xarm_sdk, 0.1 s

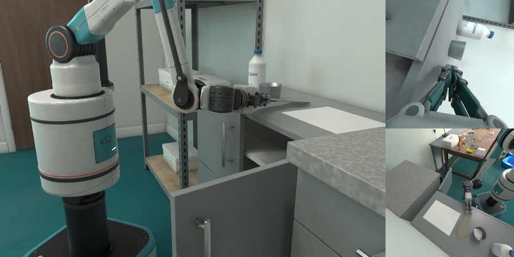R 645 212 190, 25 95 -18, 5 17 98, 2. Camera 891 -924 443, -39 87 -30, 91 40 -2
arm.set_servo_cartesian([644.8, 212.0, 190.4, 100.2, 0.0, 165.2])
arm.set_gripper_position(17)

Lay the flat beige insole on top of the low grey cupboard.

arm.set_servo_cartesian([645.0, 212.0, 190.4, 100.1, 0.0, 165.1])
arm.set_gripper_position(123)
